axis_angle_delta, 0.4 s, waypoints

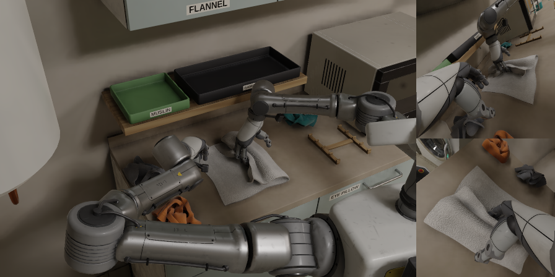R 677 93 44, 9 -42 -90, -18 89 -43, 85, tips 11 2 134, 25 103 135, 6 103 135, -11 102 131. L 536 335 151, 22 -13 -97, -83 50 -26, 59, tips 12 -13 134, 25 -89 136, 7 -89 135, -12 -89 131. Base. Camera -419 521 996, 78 -18 -61, -23 -97 -1

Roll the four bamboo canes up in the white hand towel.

right position: 0.1 -0.3 -0.1; rotation: -0.45 0.81 -0.39 0.1; gripper: 8.2; thumb: 0.0 0.0 0.0; index: 0.0 -0.3 0.0; middle: 0.0 -0.4 0.1; ring: 0.0 -0.2 0.1
left position: 0.0 0.0 0.0; gripper: 5.9; thumb: 0.0 0.0 0.0; index: 0.0 0.0 0.0; middle: 0.0 0.0 0.0; ring: 0.0 0.0 0.0
